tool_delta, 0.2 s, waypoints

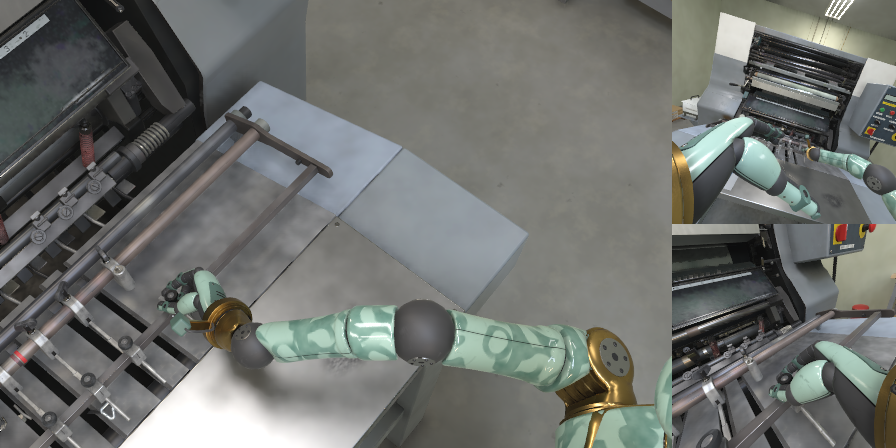R -210 1123 472, -78 62 4, 14 12 98, 0, tips 13 32 105, 13 53 105, 5 37 62. L 45 830 52, 16 46 87, 98 5 -21, 81, tips 13 10 103, 18 -89 104, 3 -89 105. Camera 2176, 2 88 47, 100 -2 0

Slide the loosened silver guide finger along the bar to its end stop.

R500500501t501511495i502488496m500500498 L500500500
